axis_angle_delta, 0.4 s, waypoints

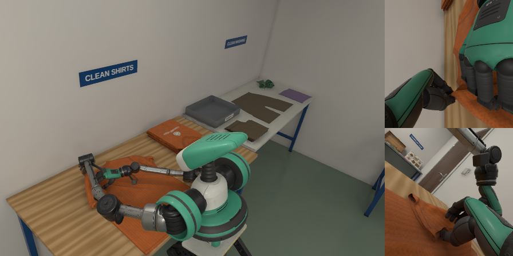R 653 178 836, 34 57 -74, 26 70 66, 29, tips 15 23 125, 21 67 125, 4 67 125, -13 65 122, -27 73 109. L 767 184 878, 38 22 -90, -51 86 0, 0, tips 15 -38 125, 20 -52 126, 4 -50 127, -12 -47 122, -27 -49 110. Base. Camera -381 822 1964, 49 -70 -51, -77 -63 11

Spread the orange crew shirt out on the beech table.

right position: -0.2 -0.3 -0.4; rotation: -0.93 0.33 0.16 1.6; gripper: 1.3; thumb: 0.0 0.9 -0.1; index: 0.0 -0.6 0.0; middle: 0.0 -0.8 0.0; ring: 0.0 -1.0 -0.1; little: 0.0 -0.8 0.0
left position: 0.0 0.0 0.0; thumb: 0.4 -3.5 -1.7; index: 0.0 2.0 -0.9; middle: 0.1 1.1 -0.6; ring: 0.0 0.0 0.0; little: 0.0 0.0 0.0
base: 0.0 0.0 0.0
